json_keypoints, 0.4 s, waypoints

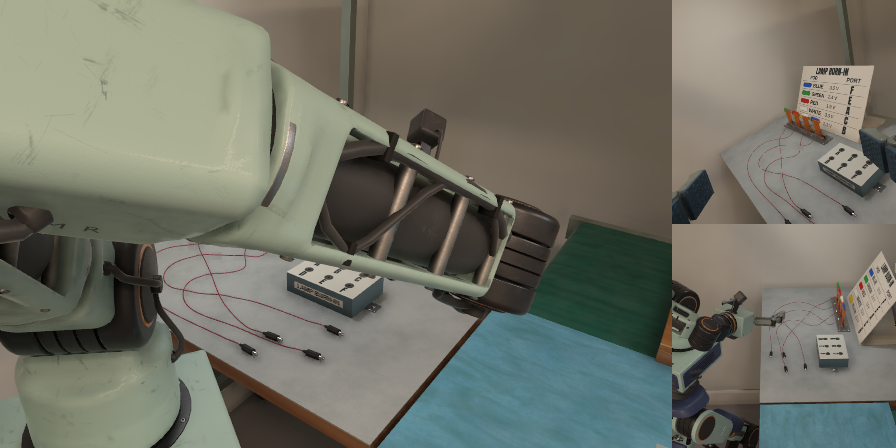R 106 -263 319, 97 -2 -24, -3 -100 -3, 138. Camera -408 -28 554, 82 -38 -43, -41 -91 2
{"arm": {"points": [-10.6, -260.5, 347.8, 108.1, -183.9, 321.6, 103.7, -341.7, 316.4]}}

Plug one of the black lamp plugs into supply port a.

{"arm": {"points": [3.7, -264.5, 350.1, 116.2, -187.7, 315.3, 118.0, -333.9, 306.8]}}
